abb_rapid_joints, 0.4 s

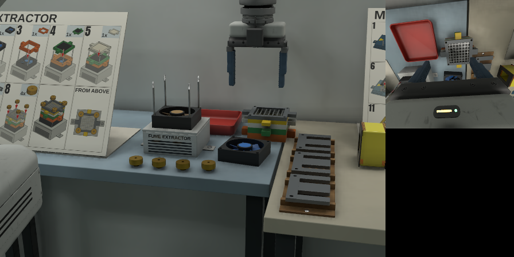R joints 47 45 77 0 57 -35, 501 -471 921, 0 -1 -100, -21 -98 0, 94. Torso joints 483. Base. Camera -553 -398 1141, 95 6 -30, 6 -100 -1
MoveAbsJ [46.8,45.2,76.9,-0.1,57.5,-34.9], vmax, fine, tool0;
g_MoveTo 93.6;
Set_torso [483.4];
Set_base [0.0,0.0,0.0];

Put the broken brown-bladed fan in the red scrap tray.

MoveAbsJ [44.0,30.6,96.4,-0.1,52.9,-32.1], vmax, fine, tool0;
Set_base [0.2,0.0,0.0];
